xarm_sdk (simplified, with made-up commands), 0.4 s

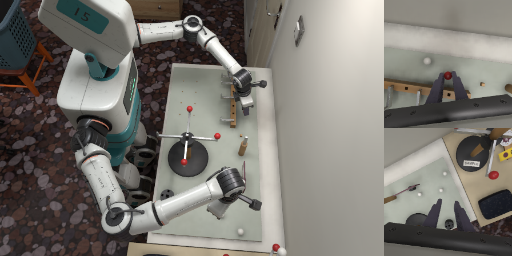R 493 -388 248, 0 0 -100, -57 -82 0, 36. L 615 138 57, 20 6 -98, 27 -96 0, 23. Base. Camera 414 -648 1235, -4 50 -87, 100 6 0
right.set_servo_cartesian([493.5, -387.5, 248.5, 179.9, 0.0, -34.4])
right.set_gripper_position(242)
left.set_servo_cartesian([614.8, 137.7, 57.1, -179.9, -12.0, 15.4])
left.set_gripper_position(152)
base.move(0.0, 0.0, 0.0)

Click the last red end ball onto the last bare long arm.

right.set_servo_cartesian([493.3, -387.6, 248.6, 179.9, 0.0, -34.4])
left.set_servo_cartesian([571.9, 120.2, 152.8, -179.8, -11.6, 30.6])
left.set_gripper_position(3)
